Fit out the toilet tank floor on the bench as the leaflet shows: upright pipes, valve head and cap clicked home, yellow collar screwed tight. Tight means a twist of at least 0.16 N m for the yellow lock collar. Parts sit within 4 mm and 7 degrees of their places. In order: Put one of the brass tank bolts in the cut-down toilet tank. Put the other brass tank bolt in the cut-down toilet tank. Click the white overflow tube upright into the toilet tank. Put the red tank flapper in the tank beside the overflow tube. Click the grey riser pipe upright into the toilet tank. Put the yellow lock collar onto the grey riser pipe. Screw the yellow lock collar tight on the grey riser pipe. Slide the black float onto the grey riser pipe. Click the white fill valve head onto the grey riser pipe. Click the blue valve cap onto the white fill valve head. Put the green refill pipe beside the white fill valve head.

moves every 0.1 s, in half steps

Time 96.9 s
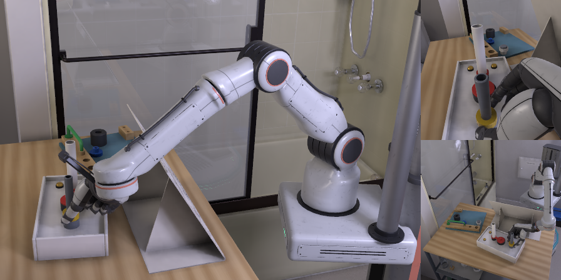C526 R418706569442580514523499597022t521535676i521596678m509561605r486558594l469555584e529610575

Rt500502500i500498500
Rt500504500i500496500
Rt500504500
Rt500499500i500496500
Rt500501500i500499500
Rt501510498i501491498m500501499r500500498l501500499
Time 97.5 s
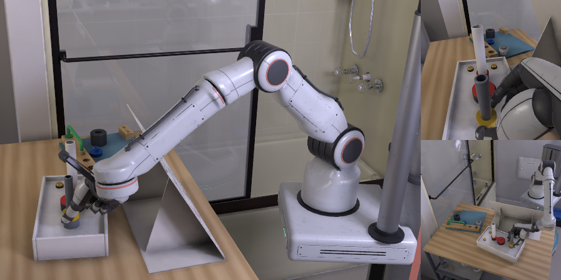C526 R418706569442580515523499597020t521536677i522594678m509561605r486558593l469555584e529610575

Rt501520495i502483495m500500496r500500496l501501496
Rt502526493i503477493m500500495
Rm500500495r499500496l501501496
Ri503477493m500500495r499500496l501501497
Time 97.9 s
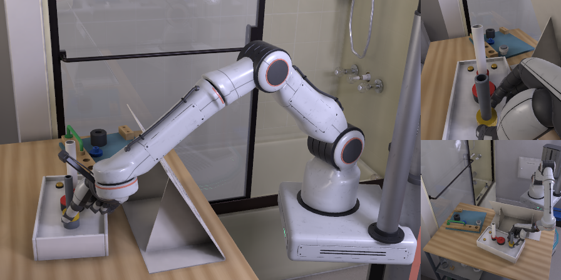C526 R418706569442580515523499597017t521539676i522592678m509562599r486557588l470557579e529610575

Rt502525493m500500496r500500496l501501497
Rm500500496r500501496l500501497
R502498502498502500500m500500496r500501496l500501497
R502498500500516500500m500500496r500501496l500501497
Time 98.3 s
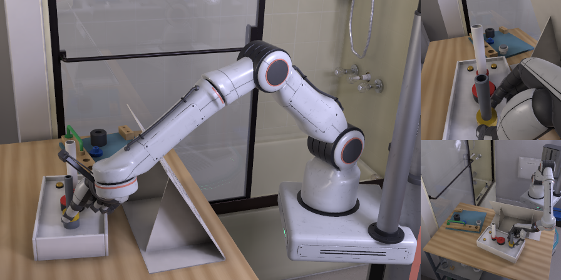C526 R418706569442580515525500597017t521538676i521592677m509562594r486558583l470558575e529610575

R500498498500532500500m500501496r500501496l500501497
R499498496500538500500
R499498496500538500500m500502498r499502498l500501498
R497498497500538500500
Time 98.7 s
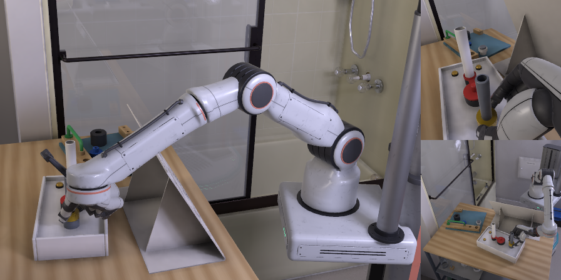C526 R417706569449580531551499586018t521539676i521592678m509564590r486560580l469559572e521622570

R497498497500536500500
R500498500500522502500
R502498502500508502500
R502498502
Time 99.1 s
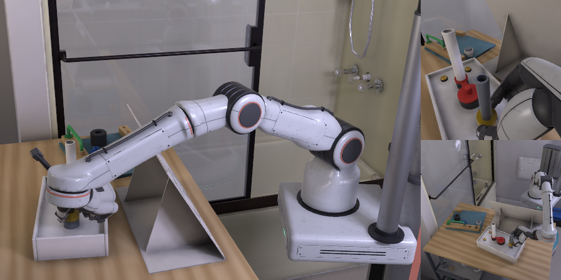C526 R417706569454580538563499578018t521539676i521592678m509564590r486560580l469560572e515633568

hold
Rt503519495i503483495
R503498503500498500500t501506499i501494499
R503498503500494500500t500499500i500501500
R503498505500486500500t500499500i500501500
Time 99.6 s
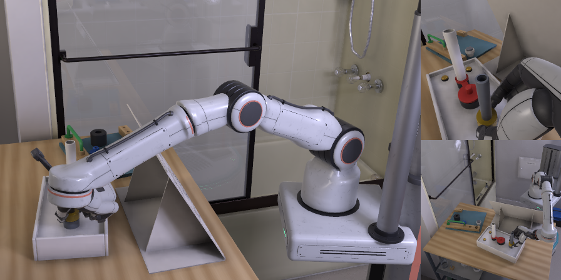C526 R417706569453580537562499579019t521538676i521593678m509564590r486560580l469560572e516631568

R503498505500476500500t500499500i500502500
R505498505500472500500t500498500i500502500
R505498505498472500500
R505496505498472500500
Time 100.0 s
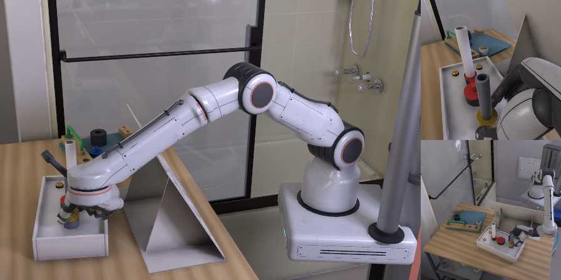C526 R417706569447580527545499589024t521535677i521596678m509564590r486560580l469560572e522620571

R506496507500472500500
R506496507500472500500m500499506r500500504l500498504
R503496505500474500500i500501500m500499508r501498505
R503496505500484500500m500499505r501499504
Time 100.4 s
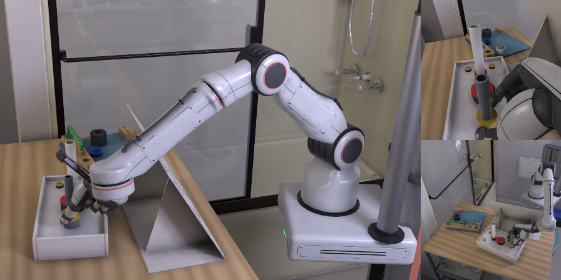C526 R417706569442580515525499597024t521535677i521597678m509563595r486559583l468558575e529611575

Rm500500503r501496505l501497505
R502498502m500500503r500496505
Rr500497505l501498504
Rm500500503l501500502
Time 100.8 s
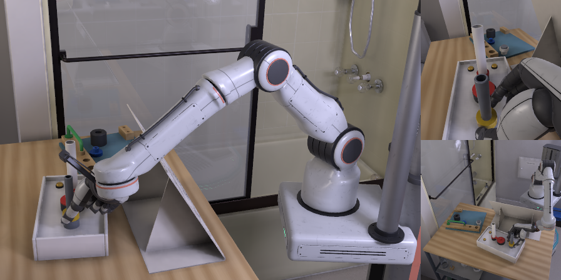C526 R418706569442580514523499597024t521535677i521598678m509562599r487555589l469555580e529610575

Rm500500503r499501502l501500503
Rt500505500i500495500m499499506r499502504l501501504
hold
Rt501500500i500495500
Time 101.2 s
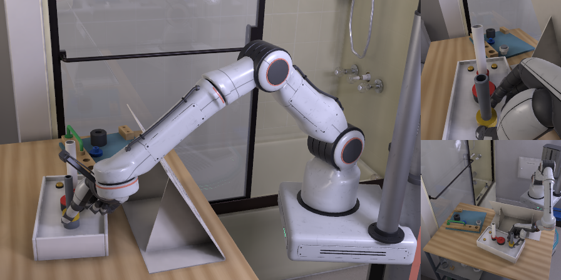C526 R418706569442580514523499597020t521536677i522594678m509561605r486557594l470556585e529610575

Ri500498500
Rt501510498i501491498m500501499r500501498l500500499
Rt501520495i502483495m500500496r500500496l500500496
Rt502527493i503476493m500500495r500500496l501500496
Ri503477493m500500495r500500496l501501496
Rm500500495r500500496l501501496
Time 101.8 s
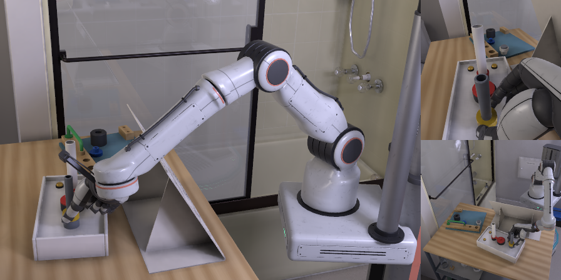C526 R418706569442580514523499597017t521538676i522592678m509562600r486557589l470556581e529610575

Rm500500496r500501496
Rm500500496r500501496l500501497
Rm500500496r500501496l500501497
R502498500500510500500m500500496r500501496l500501497
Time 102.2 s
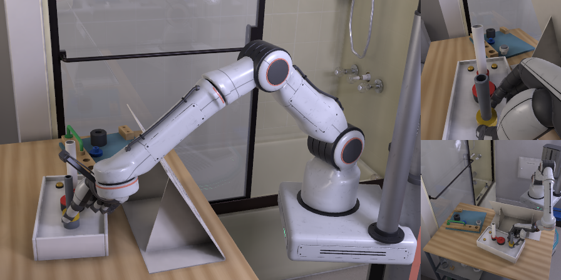C526 R418706569442580514523499597017t521538676i522592678m509562594r486558584l470558576e529610575

R500498498500524500500m500501496r500501496l500501497
R499498496500536500500
R499498496500540500500m500502498r499502498l500501498
R499498496500540500500
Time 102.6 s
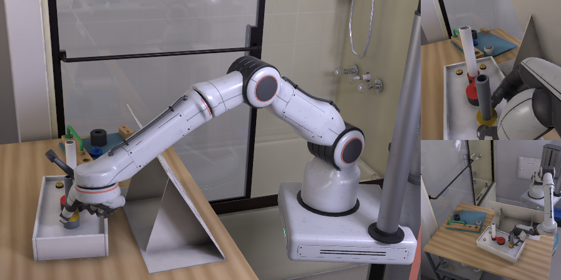C526 R417706569447580527545499589018t519539676i522592678m509563590r486559580l469559573e522620571

R497498497500538500500
R500498498500530500500t505525493i504476492r500502499
R502500500500516500500
hold
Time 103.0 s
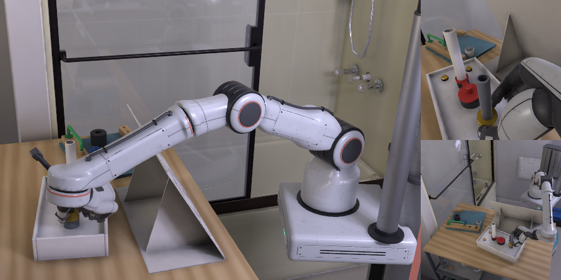C526 R417706568454580537562499578018t518539676i522593678m509564589r486561579l469559572e515633568

hold
R503498503500500502500t505518496i502482495
R503498503500496500500t501506499i500494499
R505498505502486500500t500499500i500501500
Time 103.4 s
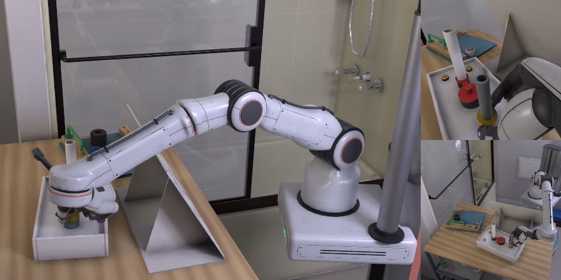C526 R417706568453580536561500579018t519539676i522594679m509564589r486561579l469559572e516631568

R506498507502478500500t500499500i500501500
R506498507500474500500t500499500i501502500
R504498507500472500500t499499500i500502500
R505498505500472500500t499499500i500502500
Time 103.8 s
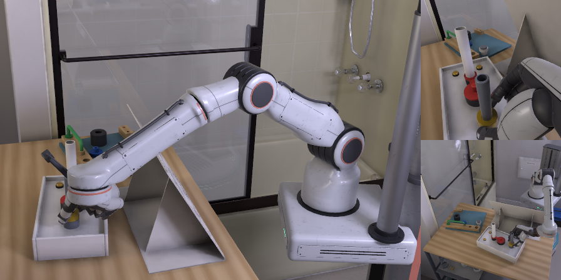C526 R417706569446580528545499589023t519536676i523596679m509564589r486561579l469559572e522620571

R505496505500472498500
R506496507498472498500
R504496507498474500500
R503496505500484500500
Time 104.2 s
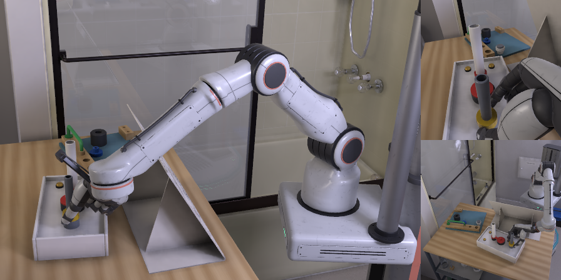C526 R418706569442580515525500597024t518535677i522597679m509564589r486561579l469559572e528611575

hold
R502498502t500500499
hold
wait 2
Rt503503501i499494500m500498516r500496515l501496512
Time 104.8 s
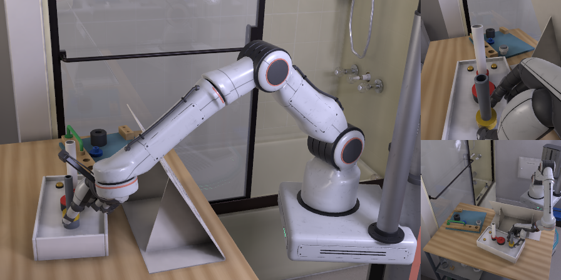C526 R418706569442580514523499597024t518535676i522597679m509564589r486561579l469559572e529610575

hold
Rt502499501i499493500
Rt502504499i501494498r500500502
Rt502514497i502485496m500500497r500500497l501501498
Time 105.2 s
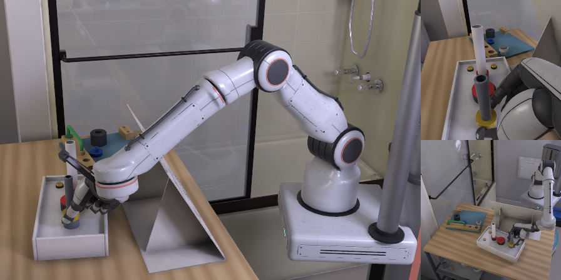C526 R418706569442580514523499597021t520535677i521593679m509562605r486557594l470555584e529610575

Rt503524494i504477492m500499495r500500496l501501496
Rt503525493i504475492m500500495r500500496
Rt503526493i504474491m500500495r500500496l501501496
Rm500500495r500500496
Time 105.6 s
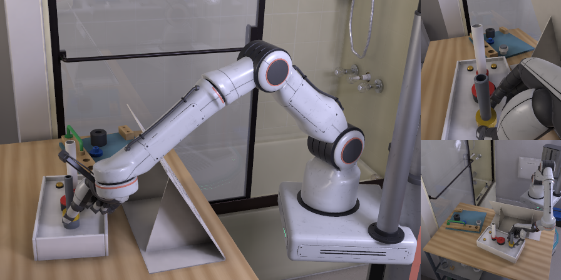C526 R418706569442580514523499597018t520537676i523592678m509562600r486557589l470556580e529610575

Rm500500496r500501496l500501497
R500496500500508500500i503474492m500500496r500501496l500501497
R500496498500524500500m500500496r500501496l500501497
R499498496500536502500
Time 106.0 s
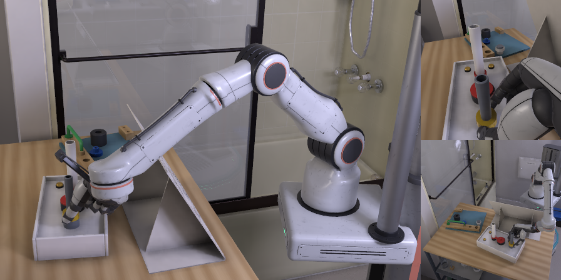C526 R418706569443580517528499596018t519537676i522592678m509562594r486558584l470558576e527613574

R499498494500540502500m500501496r499501497l500501497
R499498496500540500500
R497500497500540500500t508523494i504473491m500502498r499502498
R500500498500532500500
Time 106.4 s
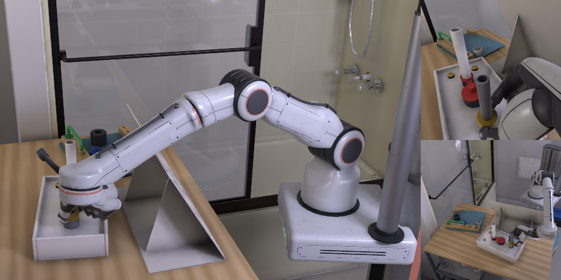C526 R417706569451580534557499582017t515539675i522592679m509563590r486559581l469559573e518628569

R502500500500516500500
Rt510522495m500500499r500502499
hold
hold
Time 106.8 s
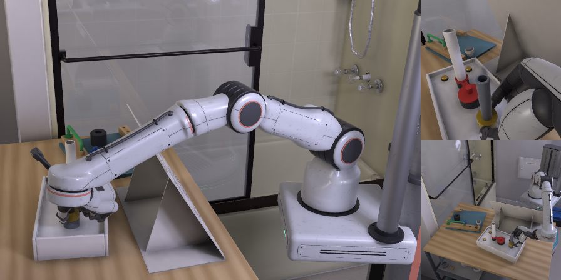C526 R417706569453580537562500578018t515539675i522592679m510564589r486561580l469559572e516632568

R502500502500500500500t505511498i501486496r500500499
R503500503500496500500t499500500i500499500m500500501r500499500
R503500505500488500500t500499500i500501500
R505500505500480500500t500498500i500501500
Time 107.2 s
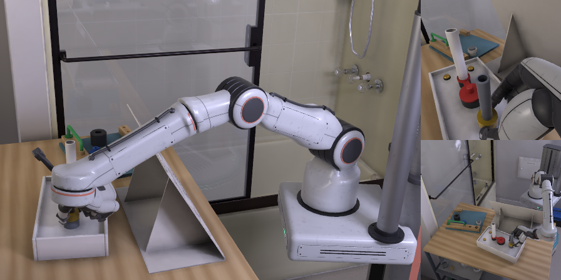C526 R417706569452580536559500580020t515538675i521594679m510564589r486561580l469559572e517629569

R505498505500474500500t500499500i500502500
R506496507500472500500t500498500i500502500
R506496507500472500500t500498500i500503500
R505496505500472500500t500498500
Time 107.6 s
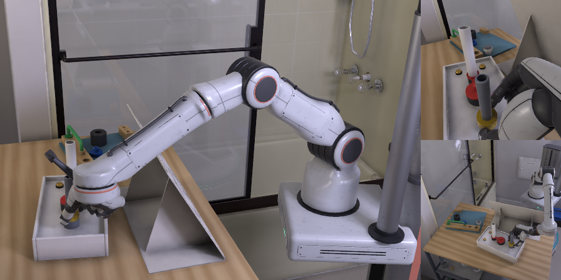C526 R417706569445580524540499592024t515535676i521597679m510564590r486560580l469559572e524618572

R505496505500472500500t501499500m500499502r500499502l500499502
R504496507500474500500t503500500i500501499m500499508r500496504
R503498505t505501501i500500499m499499508r500498508l501497507
R503498503498496500500m499500509r500499506l501498505
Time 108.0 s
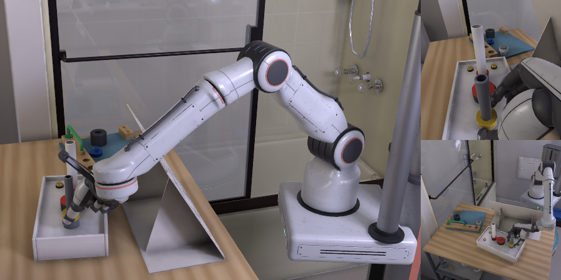C526 R418706569442580515523499597025t518535676i521598678m509562596r486557585l469557576e529610575

Rt503501501m500500503r500500504
R502496502500500500500m500500503r500500503l500500502
Rt502502500i500497500m500500506r500500506l501499506
Rt501505500i500495500
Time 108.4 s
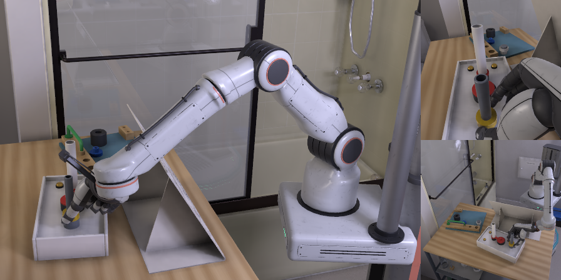C526 R418706569442580514523500597023t521536677i522598678m509562602r486557591l469556581e529610576

Ri500495500
R501498504t500499500i500495500
Rt500504499i500496499
Rt501514497i501487497m500500497r500500497l500501497
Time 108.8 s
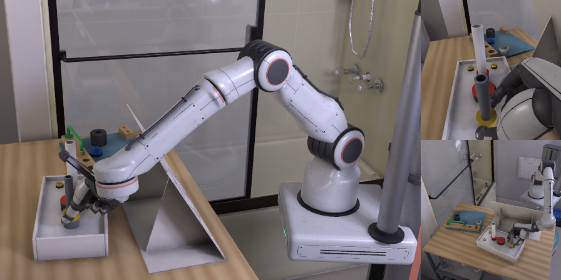C526 R418706569442580514523500597021t521536677i522594678m509562606r486557594l470555585e529610576

Rt503525494i503480494m500499495r500500496l501500496
Rt503527493i503477493r500500496l501501496
Rt503527492i503476492m500500495r500500496l501501496
Rm500500495r500500496l501501496
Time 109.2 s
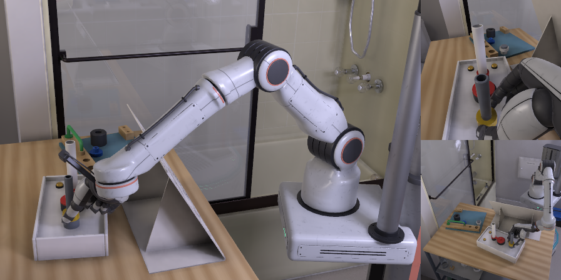C526 R418706569442580514523500597017t521539677i521593678m509561600r486557589l470556580e529610576

Rr500500496
Rm500500496r500501496l500501497
R502498502500504500500m500500496r499501496l500501497
R502498500500518500500
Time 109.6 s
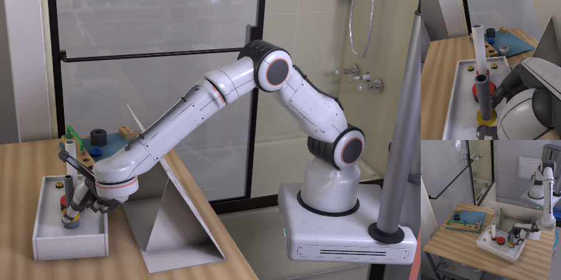C526 R418706569442580514524500597017t520539676i521592678m509562594r486558584l470558575e529610575

R500498498500532500500m500501496r499501496l500501497
R499498496500538500500
R499498496500540500500
R500500498500542500500t509525493i504475492m500502498r500502499l500501499
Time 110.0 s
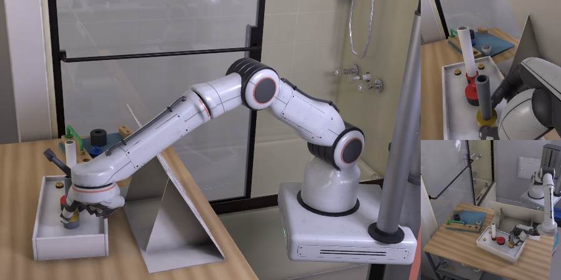C526 R417706568448580528547500588017t516540676i521593678m509563590r486559580l469559573e521621571

R498500498502538500500
R498502502502524500500
R499502504500510502500t512524494r500501499
hold
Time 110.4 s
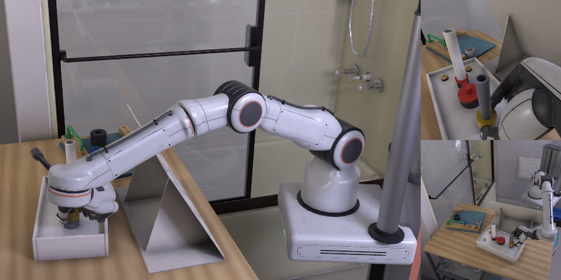C526 R417705568453580537562500579017t515541675i522593678m509564589r486560580l469559572e516632568

hold
R501500504t510518496i502481495
R503498503t504506499i501494499
Rt500499500i500501500
R501498504t500499500
Rt501498500i500502500
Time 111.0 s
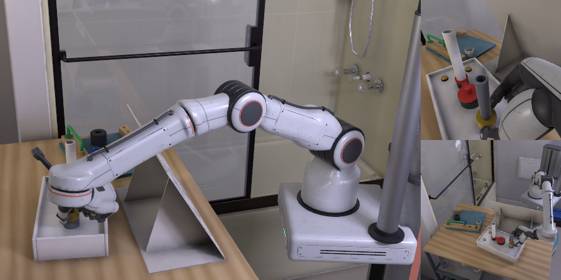C526 R417705568453580537562500578020t514539675i522595679m509564589r486561579l469559572e516632568

Rt501498500i500502500
Rt502495500i500506499m500499503r500499502l500499502
Rt505488501i500510500m500499508
Rt505484501i500514500m500499508r500497509l501497507
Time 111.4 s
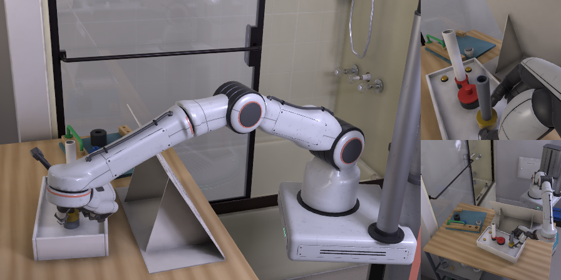C526 R417705568453580538563500578029t516532676i522602678m509563592r486560581l469559573e515632568

Rt504487501i499512500m499500509r500498506l501498504
Rt502493500m499499507l501498508
R502486502i500503500m500499507r500500503
R501470504t501499500m500499504l501499506
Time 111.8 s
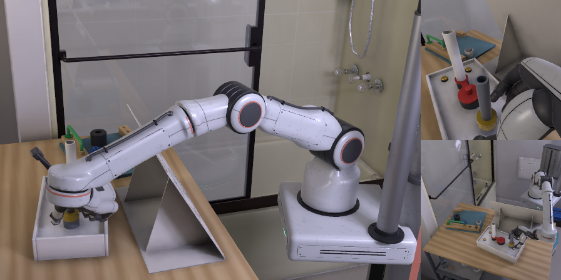C526 R417705568453580538563499578047t520520676i521613678m509562603r486558588l469556582e516632568

R500444508r500500503
R499422515500500498500m500500501r500500503
R498408525500498498500r500500503
R494404538r500500503
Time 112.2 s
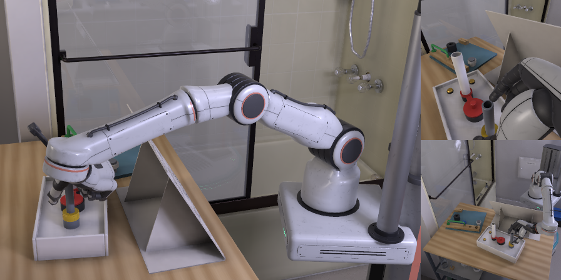C526 R416689571454580537562499579048t521519677i522614678m509562605r486557592l470555585e517627571

R492408553500498498500
R488416564498498498500
R487428577
R487436587500498500500
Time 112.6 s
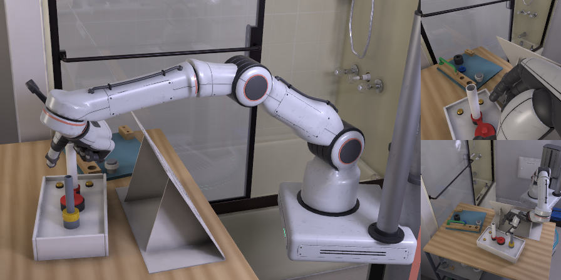C526 R414673582454582535560500580048t521519677i522614678m509562605r486557594l470555585e519619578

R487446593500496500500
R487456597500496500500
R490468599500498498500
R491474603500498498500
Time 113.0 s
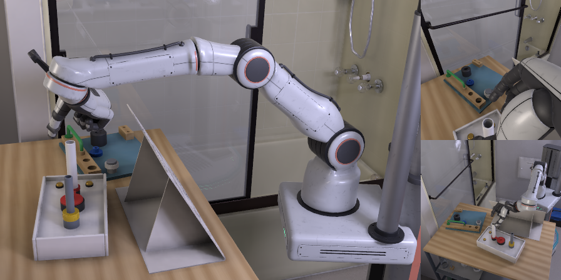C526 R410662604454583533558500581048t521519677i522614678m509562605r486557594l470555585e521612588

R491484605500496498500
R492492609
R494500606500498500500
R496506606500496500500
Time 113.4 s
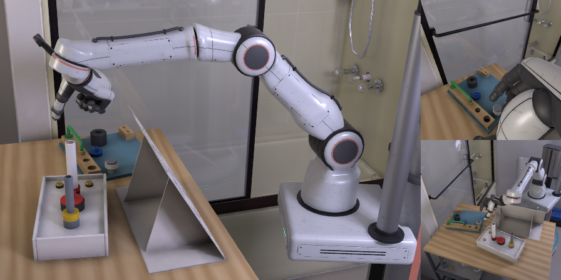C526 R407661627455583531556500583048t521519677i522614678m509562605r486557594l470555585e523608597

R497512603500496498500
R499518605500496498500
R501526602
R502530600498498500500
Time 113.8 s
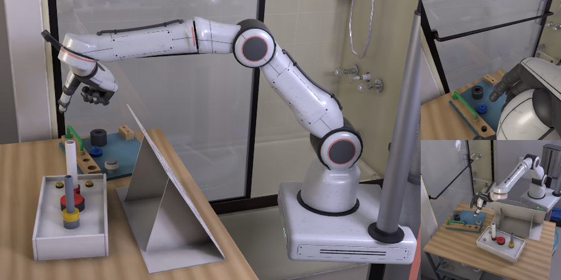C526 R406665650455584529554499584048t521519677i522614678m509562605r486557594l470555585e524605606

R504534598498496498500
R505538595500496498500
R505544593
R506550591500498500500
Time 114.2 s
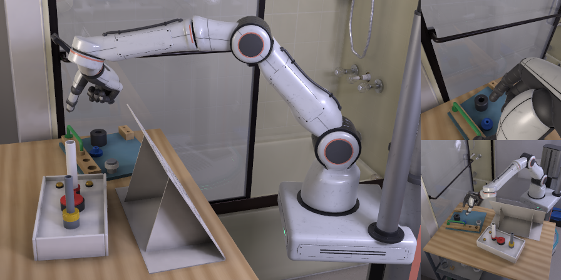C526 R406673670456585527552500586048t521519677i522614678m509562605r486557594l470555585e524606614

R508556590500496498500
R510558588
R513562581500498500500
R514566579500498500500
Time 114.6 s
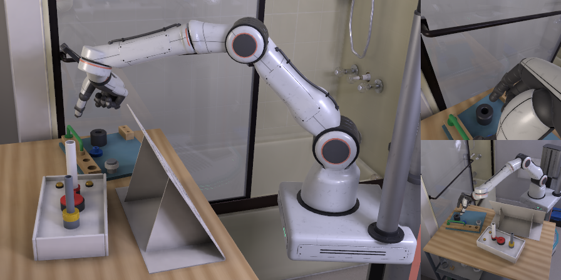C526 R407685687456586525550500587048t521519677i522614678m509562605r486557594l470555585e522609622

R513570575500498500500
R514572569500498498500
R512568553
R510558537500498500500
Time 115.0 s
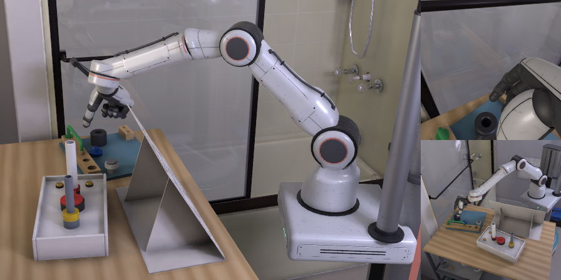C526 R410702704457587524548500588048t521519677i522614678m509562605r486557594l470555585e519613629

R507546521
R506534507
R504522499
hold
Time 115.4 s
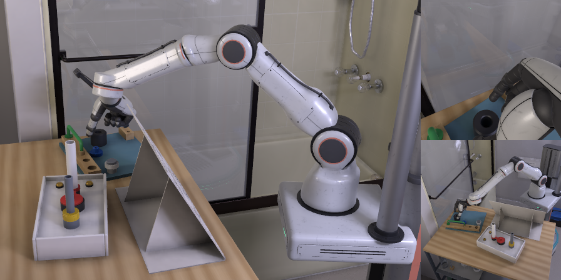C526 R411710707457587523547500588048t521519677i522614678m509562605r486557594l470555585e518616631

hold
hold
R500498500
Rt501501500
R502510500t501505500i500495500
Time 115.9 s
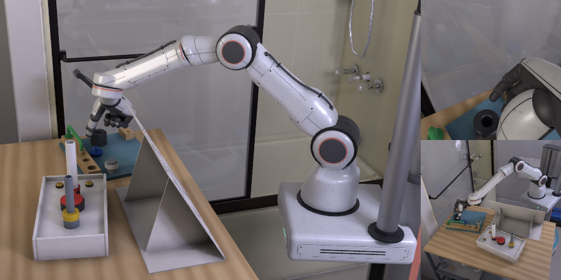C526 R411710707457587523547500588048t521519677i522614678m509562605r486557594l470555585e517616631

R503524497t500505500
R502532498t500505500i500495500
R502526498t500504500i500495500
R502516500t500504500i500495500
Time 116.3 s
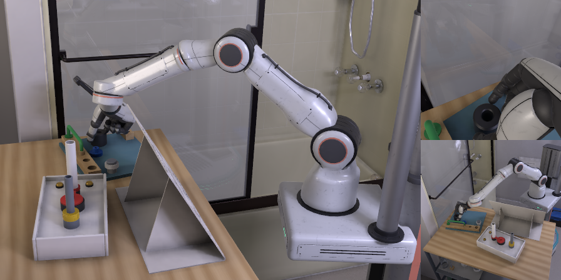C526 R411716707457587523547500588039t522525677i522608678m509562605r486557594l470555585e516618632

Rt500504500i500495500
Rt500504500i500495500
Rt500505500i500495500
Rt500505500i500494500
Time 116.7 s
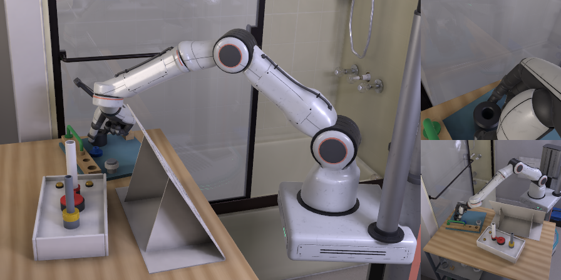C526 R411717707456587523547500588031t521530677i522602678m509562605r486557594l470555585e516618632

Rt499500500i500499500
Rt500506499i500492498m500500498r500500498l500501498
Rt501514497i501485496m500499495r500500496l501500496
Rt502519496i502481496r500500496l501501496
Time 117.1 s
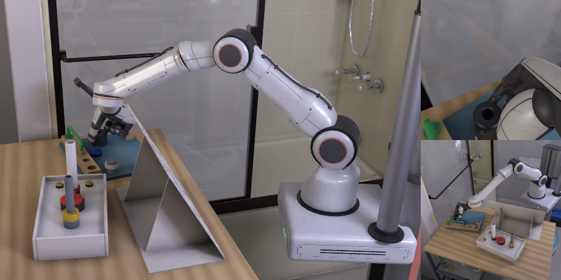C526 R411717707456587523547500588029t521531677i522599678m509562603r486557592l470556583e516618632

R503498495t502519496i502483496m500500495r500500496l501501496
Rt502519496i502482496m500500495r499500496l501501496
Rr499500496
Rm500500496r500501496l500501497
